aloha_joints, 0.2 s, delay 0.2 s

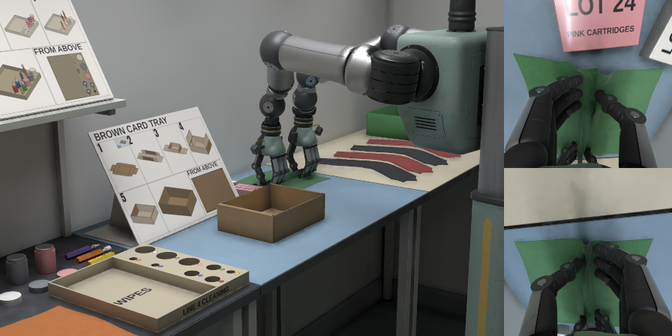R joints 97 6 -123 60 -62 18 -42, 664 -82 19, 7 1 -100, -98 -17 -7, 16, tips 0 -17 145, 23 16 146, 0 16 146, -23 17 146. L joints 99 6 -125 67 -61 17 -17, 642 80 19, 6 2 -100, 98 17 7, 18, tips 0 20 145, 23 -17 146, 0 -16 146, -23 -17 146. Torso joints 685. Base. Camera -1010 1658 646, 71 -65 -25, -68 -74 -1
[1.732, 0.110, -2.177, 1.167, -1.064, 0.302, -0.295, 0.14, 0.000, 0.020, 0.145, 0.023, -0.017, 0.146, 0.000, -0.016, 0.146, -0.023, -0.017, 0.146, 1.691, 0.101, -2.143, 1.044, -1.081, 0.321, -0.728, 0.13, 0.000, -0.017, 0.145, 0.023, 0.016, 0.146, 0.000, 0.016, 0.146, -0.023, 0.017, 0.146, 0.685, 0.000, 0.000, 0.000]

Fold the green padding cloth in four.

[1.726, 0.101, -2.184, 1.140, -1.062, 0.312, -0.308, 0.24, 0.000, 0.022, 0.145, 0.023, -0.026, 0.147, 0.000, -0.025, 0.147, -0.023, -0.025, 0.147, 1.687, 0.088, -2.150, 1.016, -1.080, 0.334, -0.740, 0.24, 0.000, -0.022, 0.145, 0.023, 0.026, 0.147, 0.000, 0.026, 0.147, -0.023, 0.026, 0.147, 0.685, 0.000, 0.000, 0.000]
